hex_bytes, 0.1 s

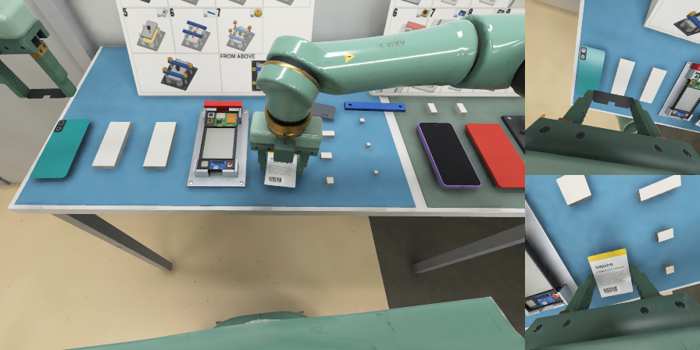R 38 411 264, 0 100 0, 99 0 -12, 62. L -356 273 326, 0 100 0, 100 0 2, 67. Base. Camera 1257, 0 86 51, 100 0 0

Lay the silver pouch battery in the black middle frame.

7F47F97F580080080075B8008008008008008006CB800800800
